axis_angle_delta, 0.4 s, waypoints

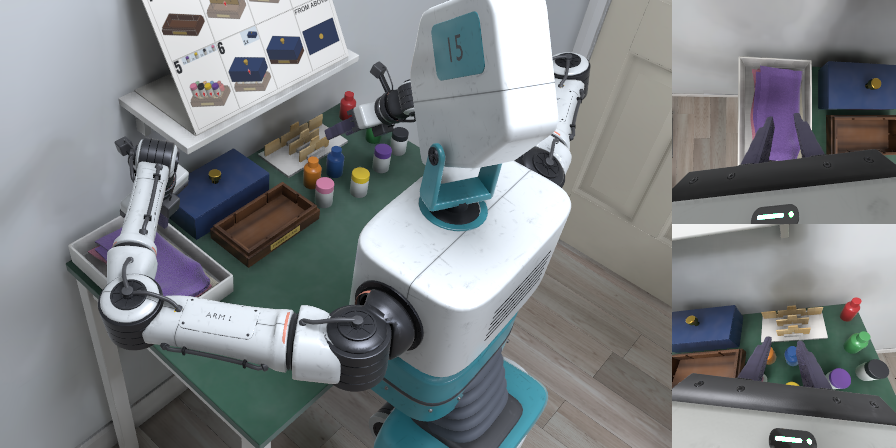R 542 -346 146, 69 0 -72, -20 -96 -19, 46. L 602 150 142, 30 -12 -95, 10 -98 15, 37. Base. Camera -263 754 1194, 41 -58 -70, -76 -64 8

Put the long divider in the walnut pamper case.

right position: 14.5 -3.2 -5.9; rotation: -0.74 -0.55 0.39 17.2
left position: 0.0 0.0 0.0; rotation: 0.00 1.00 -0.04 0.1
base: 0.0 0.0 0.0
